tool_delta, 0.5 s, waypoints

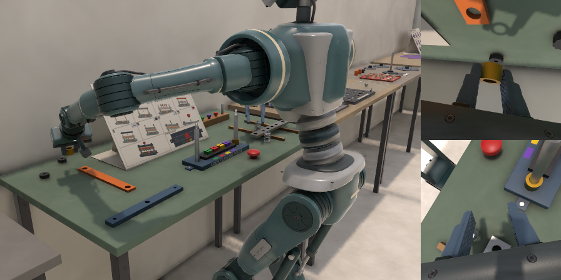R 170 411 1409, -1 77 -63, -100 -1 1, 44. L -450 429 1150, -36 70 61, -87 0 -50, 26. Base. Camera 502, 0 33 94, 100 0 0

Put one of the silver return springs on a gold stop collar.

R488451497508492491500 L508425442532500531474 B499500500
